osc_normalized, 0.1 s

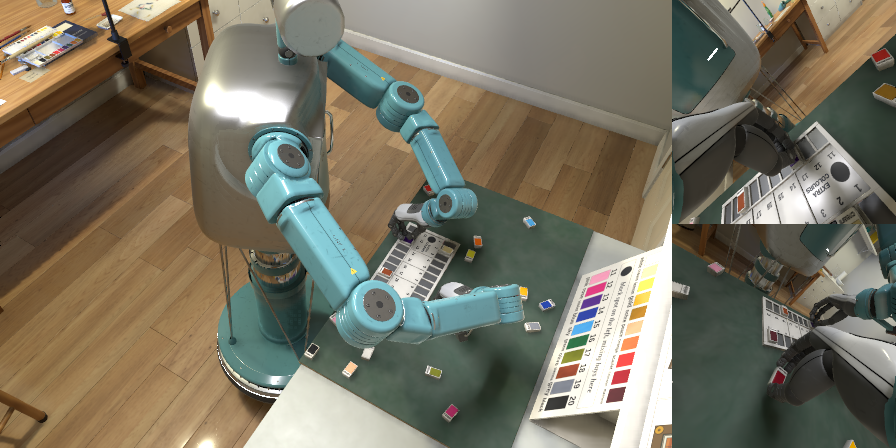R 429 -309 44, 0 0 -100, -45 89 0, 28, tips 15 26 124, 21 69 125, 4 69 125. L 354 -64 37, 0 1 -100, 85 -52 -1, 0, tips 17 -42 121, 21 -55 123, 4 -59 123. Base. Camera 183 -962 1102, -1 66 -75, 100 2 1

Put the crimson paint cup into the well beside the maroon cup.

[0.002, 0.001, 0.022, 0.000, 0.000, 0.000, 0.74, 0.000, 0.017, -0.006, 0.000, -0.010, -0.004, 0.003, -0.006, 0.000, 0.002, 0.000, -0.002, 0.000, 0.000, 0.000, 1.00, 0.000, -0.010, -0.004, 0.000, 0.008, -0.003, 0.000, 0.007, 0.000, 0.000, 0.000, 0.000]
